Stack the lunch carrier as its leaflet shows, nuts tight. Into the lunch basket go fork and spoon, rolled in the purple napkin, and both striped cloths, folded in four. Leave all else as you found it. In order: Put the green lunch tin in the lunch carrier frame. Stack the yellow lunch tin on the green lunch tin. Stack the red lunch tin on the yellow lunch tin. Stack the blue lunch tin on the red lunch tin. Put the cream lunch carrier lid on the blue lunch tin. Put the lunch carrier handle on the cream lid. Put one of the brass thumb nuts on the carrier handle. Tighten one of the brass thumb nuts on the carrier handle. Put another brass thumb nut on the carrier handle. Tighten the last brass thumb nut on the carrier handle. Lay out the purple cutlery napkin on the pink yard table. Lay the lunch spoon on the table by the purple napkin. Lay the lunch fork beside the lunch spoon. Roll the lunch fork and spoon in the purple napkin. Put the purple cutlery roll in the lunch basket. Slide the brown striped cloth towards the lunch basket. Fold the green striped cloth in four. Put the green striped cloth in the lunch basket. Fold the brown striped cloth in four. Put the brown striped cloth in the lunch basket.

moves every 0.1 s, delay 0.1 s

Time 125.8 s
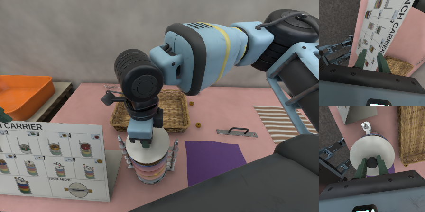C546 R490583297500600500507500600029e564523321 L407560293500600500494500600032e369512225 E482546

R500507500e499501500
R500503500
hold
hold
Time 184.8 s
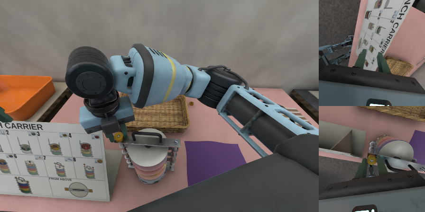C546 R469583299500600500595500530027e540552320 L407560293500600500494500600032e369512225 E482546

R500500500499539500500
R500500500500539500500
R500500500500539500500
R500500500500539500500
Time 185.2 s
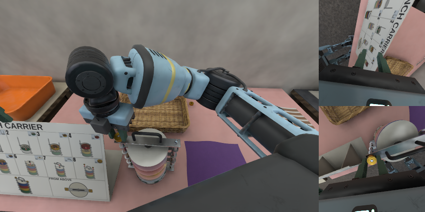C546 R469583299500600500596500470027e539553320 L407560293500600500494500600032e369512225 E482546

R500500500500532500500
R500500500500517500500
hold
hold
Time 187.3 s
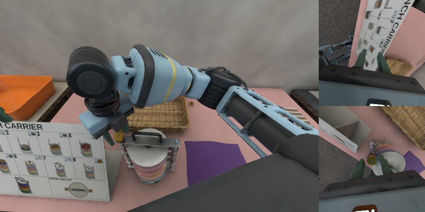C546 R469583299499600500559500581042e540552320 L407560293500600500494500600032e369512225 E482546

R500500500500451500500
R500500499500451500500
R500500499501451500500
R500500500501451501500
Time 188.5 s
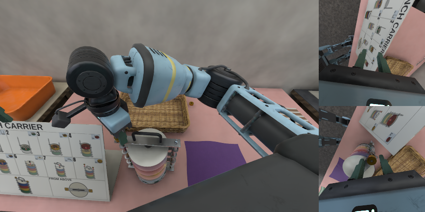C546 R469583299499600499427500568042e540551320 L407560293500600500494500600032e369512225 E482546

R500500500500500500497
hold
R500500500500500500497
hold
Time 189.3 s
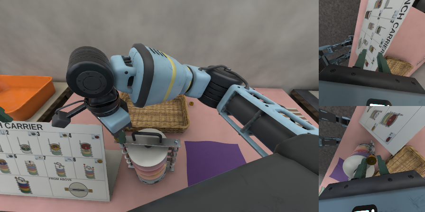C546 R469583299499600499427500568030e540551320 L407560293500600500494500600032e369512225 E482546

R500500500500500500497
hold
R500500500500500500497
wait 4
R500500500500504500500
R500500501500518500500
R500500501500532500500
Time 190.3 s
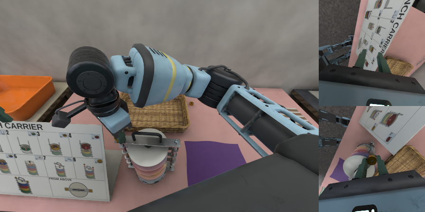C546 R469583299499600499429500570027e540551320 L407560293500600500494500600032e369512225 E482546

R500500501500539500500
R500500500500540500500
R500500500500539500500
R500500500499539500500
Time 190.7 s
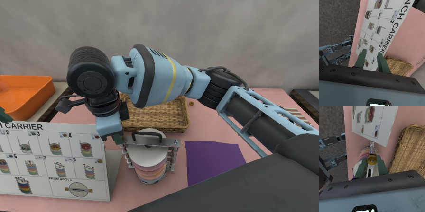C546 R469583299499600500475500597027e540553320 L407560293500600500494500600032e369512225 E482546

R500500500499539500500
R500500500499539499500
R500500500500539499500
R500500500500540500500
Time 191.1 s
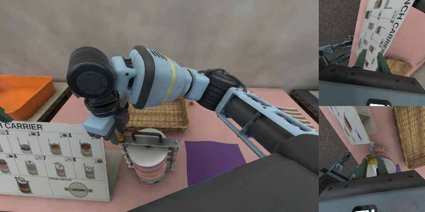C546 R469583299499600500533500594027e539554320 L407560293500600500494500600032e369512225 E482546

R500500500500540500500
R500500500499539500500
R500500500499539500500
R500500500500539500500
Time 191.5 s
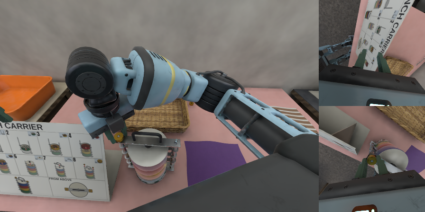C546 R469583299500600500581500559027e539555319 L407560293500600500494500600032e369512225 E482546

R500500500500539500500
R500500500500539500500
R500500500500540500500
R500500500499540500500
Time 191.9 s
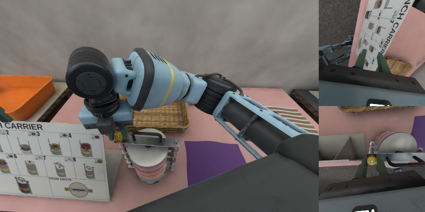C546 R469583299500600500600500504027e538557319 L407560293500600500494500600032e369512225 E482546

R500500500499539500500
R500500500500539500500
R500500500500536500500
R499500500500521500500
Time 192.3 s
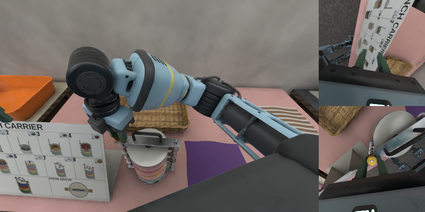C546 R469583299500600500585500447027e537559318 L407560293500600500494500600032e369512225 E482546

hold
R499500500500501500500
hold
hold
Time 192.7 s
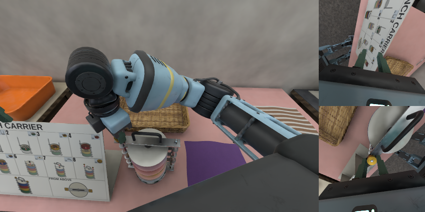C546 R469583299500600500573500432027e537560318 L407560293500600500494500600032e369512225 E482546

R500500500500500500515
hold
hold
hold
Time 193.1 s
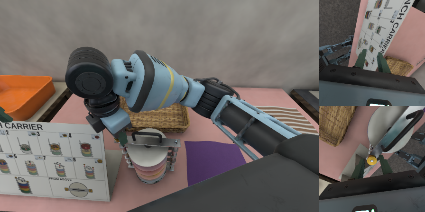C546 R469583299500600500573500431042e537560318 L407560293500600500494500600032e369512225 E482546

hold
R500500500500495500500
R500500500500477500500
R500500500500460500500
R500500500500452500500
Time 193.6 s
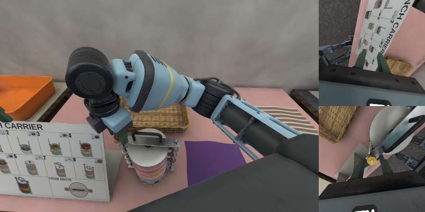C546 R469583299500600500582500443042e537560318 L407560293500600500494500600032e369512225 E482546

R500500500501451500500
R500500500501451500500
R499500500500451500500
R499500500500451500500
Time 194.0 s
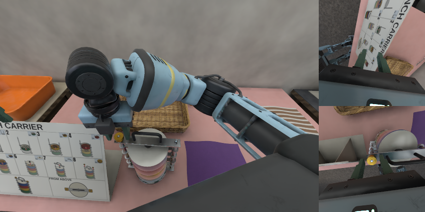C546 R469583299500600501599500513042e538558319 L407560293500600500494500600032e369512225 E482546

R500500500500451500500
R501500500500451500500
R500500500500451501500
R500500500500451501500
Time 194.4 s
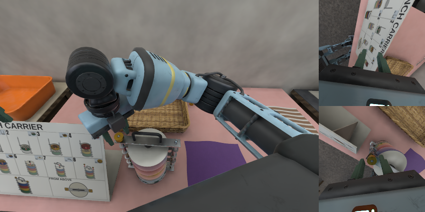C546 R469583299500600500564500577042e539556319 L407560293500600500494500600032e369512225 E482546

R500500500501451500500
R500500500501450500500
R500500500500450500500
R500500500500451500500
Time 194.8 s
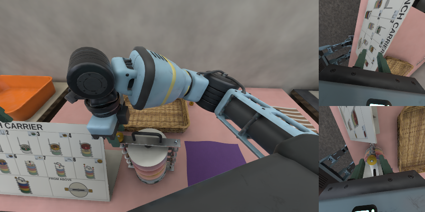C546 R469583299499600500494500600042e539555319 L407560293500600500494500600032e369512225 E482546

R500500500500451500500
R500500500500459500500
R500500500501478500500
R500500500501493501500
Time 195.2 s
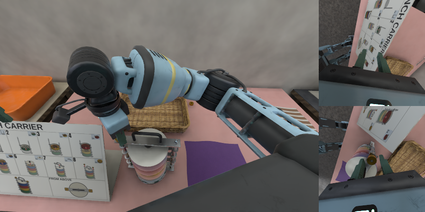C546 R469583299500600499431501573042e539554320 L407560293500600500494500600032e369512225 E482546

hold
hold
hold
R500500499500501499497
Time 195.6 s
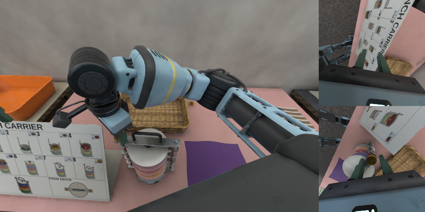C546 R469583299499600500427499568042e540554320 L407560293500600500494500600032e369512225 E482546

hold
R500500500500500500497
hold
R500500500500500500497
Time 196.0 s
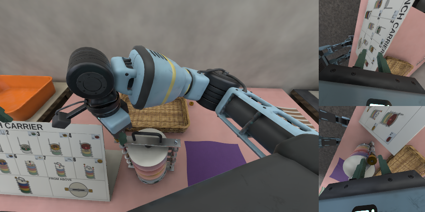C546 R469583299499600500427500569036e539554320 L407560293500600500494500600032e369512225 E482546

hold
R500500500500500500497
hold
R500500500500500500497
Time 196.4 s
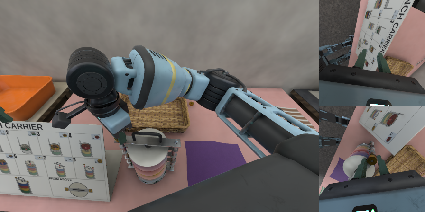C546 R469583299500600500427500569030e539554320 L407560293500600500494500600032e369512225 E482546

hold
R500500500500500500497
hold
R500500500499500500497
hold
R500500500500500500500
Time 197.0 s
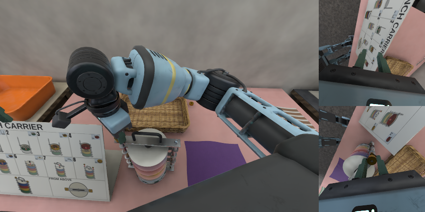C546 R469583299500600499427500569028e539554320 L407560293500600500494500600032e369512225 E482546

hold
hold
R500500500500506500500
R500500500500521500500
R500500500500534500500
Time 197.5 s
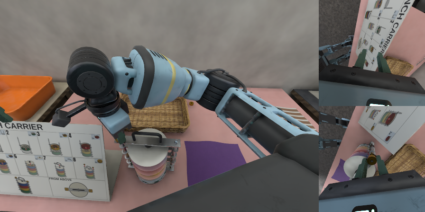C546 R469583299499600499433500574027e539554320 L407560293500600500494500600032e369512225 E482546

R500500500500539500500
R500500500500539500500
R500500500500539500500
R500500500499540500500
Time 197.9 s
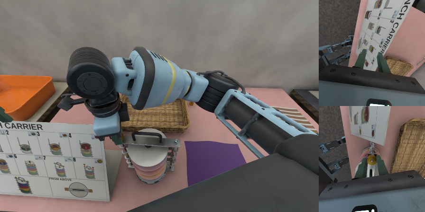C546 R469583299499600500485500599027e539555319 L407560293500600500494500600032e369512225 E482546

R500500500499540500500
R500500500500539500500
R500500500500539500500
R500500500499539500500
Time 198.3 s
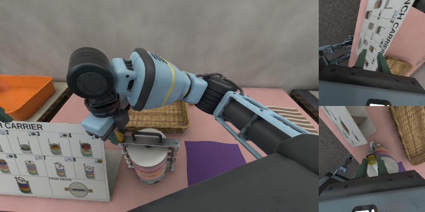C546 R469583299499600500543500590027e539557319 L407560293500600500494500600032e369512225 E482546

R500500500499539500500
R500500500500539500500
R500500500500540500500
R500500500499540500500
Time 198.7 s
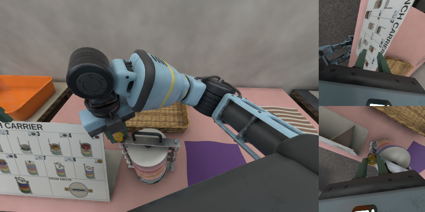C546 R469583299499600501586500550027e538559318 L407560293500600500494500600032e369512225 E482546

R500500500499539500500
R500500500500539500500
R500500500500539500500
R500500500499539500500
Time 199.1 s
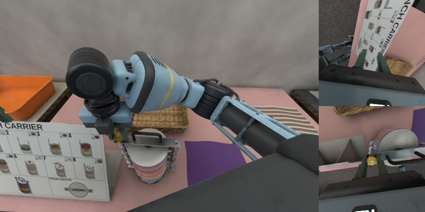C546 R469583299500600501600500493027e537561318 L407560293500600500494500600032e369512225 E482546

R500500500499539500500
R500500500500540500500
R500500500500534500500
R500500500500518500500
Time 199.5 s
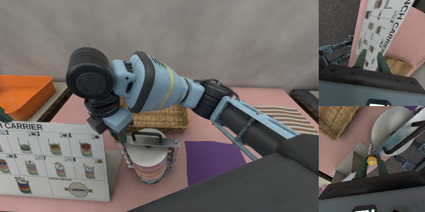C546 R469583299500600500579500438027e537561318 L407560293500600500494500600032e369512225 E482546

hold
hold
R500500500500500500515
hold
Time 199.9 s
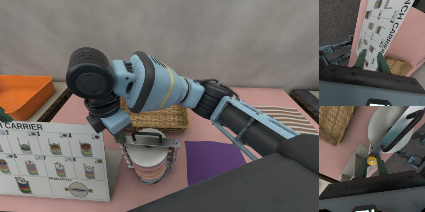C546 R469583299500600500573500431027e537561318 L407560293500600500494500600032e369512225 E482546

hold
hold
hold
R500500500500492500500
R500500500500473500500
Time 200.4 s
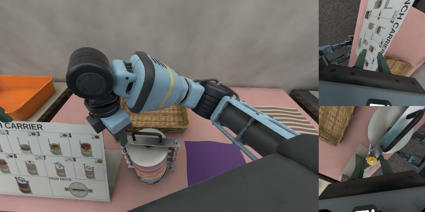C546 R469583299500600500573500431042e537561318 L407560293500600500494500600032e369512225 E482546

R500500500500457500500
R500500500500452500500
R500500500501451500500
R500500500501451501500
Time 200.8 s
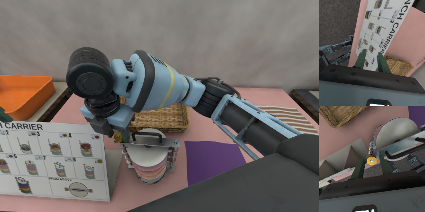C546 R469583299500600500598500479042e538559318 L407560293500600500494500600032e369512225 E482546

R499500500500451500500
R499500500500451500500
R500500499500451500500
R501500499500451500500
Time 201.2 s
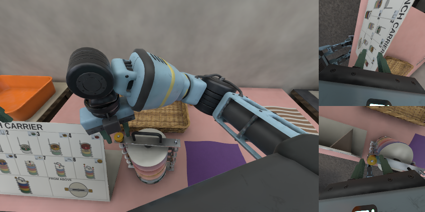C546 R469583299499600500586501551042e538557319 L407560293500600500494500600032e369512225 E482546

R500500500500451500500
R500500500501451500500
R500500500501451501500
R500500500500450501500
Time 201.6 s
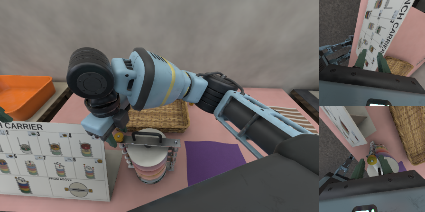C546 R469583299500600500528500596042e539556319 L407560293500600500494500600032e369512225 E482546

R500500501500450500500
R500500501501451500500
R500500500501451500500
R500500499500462500500
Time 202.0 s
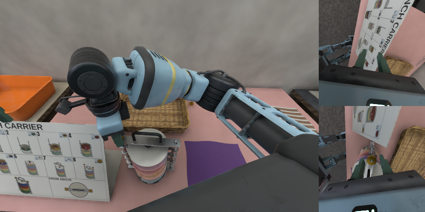C546 R469583299499600499455500589042e539555320 L407560293500600500494500600032e369512225 E482546

R500500499500482500500
R500500500
hold
hold
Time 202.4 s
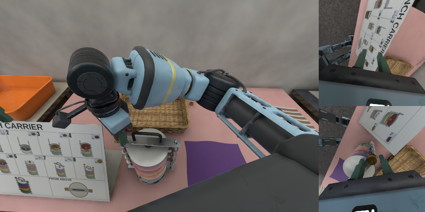C546 R469583299500600499427500569042e539554320 L407560293500600500494500600032e369512225 E482546

hold
R500500500500500500497
hold
R500500500500500500497
hold
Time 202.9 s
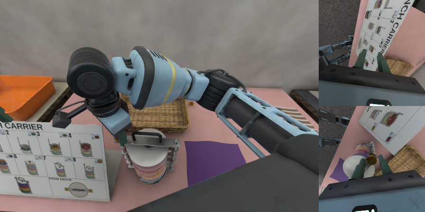C546 R469583299500600499427500569036e539554320 L407560293500600500494500600032e369512225 E482546

R500500500500500500497
hold
R500500500500500500497
hold
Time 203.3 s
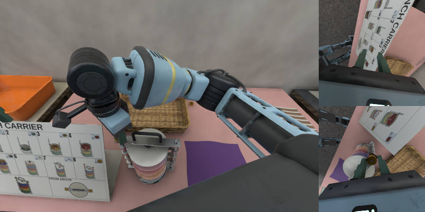C546 R469583299500600499427500569030e539554320 L407560293500600500494500600032e369512225 E482546

R500500500500500500497
hold
R500500500500500500497
hold
R500500500500500500497
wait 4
R500500500500509500500
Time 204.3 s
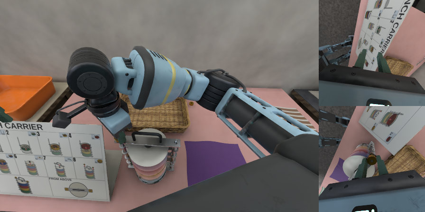C546 R469583299500600499427500569027e539554320 L407560293500600500494500600032e369512225 E482546

R500500500500525500500
R500500500499535500500
R500500500499539500500
R500500500500539500500
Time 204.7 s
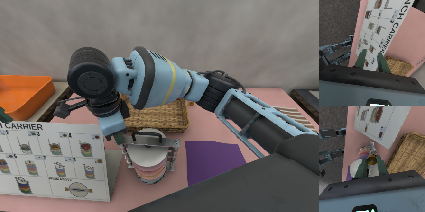C546 R469583299499600499459501591027e539555319 L407560293500600500494500600032e369512225 E482546

R500500500500539499500
R500500500499540500500
R500500500499540500500
R500500500500539500500
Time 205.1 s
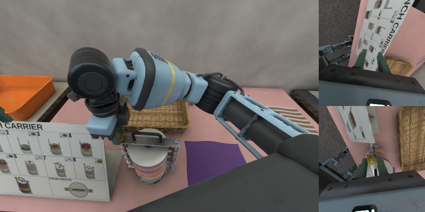C546 R469583299499600499518501598027e539557319 L407560293500600500494500600032e369512225 E482546

R500500500500539500500
R500500500499539500500
R500500500499539500500
R500500500500539500500
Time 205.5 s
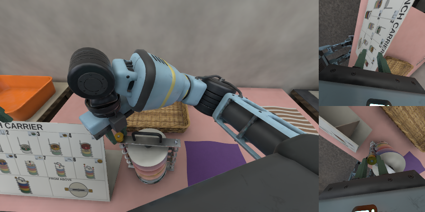C546 R469583299499600500570501571027e538558319 L407560293500600500494500600032e369512225 E482546

R500500500500539500500
R500500500499540500500
R500500500499540500500
R500500500500539500500
